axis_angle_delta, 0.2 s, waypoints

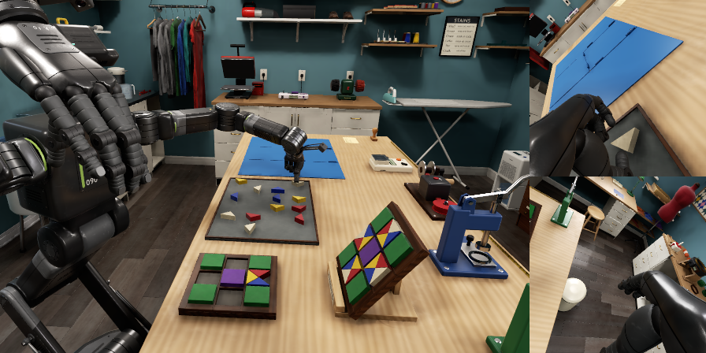R 556 -396 418, 0 0 -100, 100 0 0, 96, tips 15 -12 123, 21 106 124, 4 106 125, -13 107 122, -28 104 102. L 455 580 35, -2 4 -100, 27 -96 -5, 23, tips 16 -20 107, 17 -74 108, 6 -43 74, -10 -40 66, -21 -39 60. Camera 854 -631 540, -38 85 -36, 91 41 2

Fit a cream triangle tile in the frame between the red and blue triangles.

right position: 0.0 0.0 0.0
left position: 0.0 -0.1 -0.9; thumb: 0.0 0.0 0.0; index: 0.0 0.0 0.0; middle: 0.0 0.0 0.0; ring: 0.0 0.0 0.0; little: 0.0 0.0 0.0
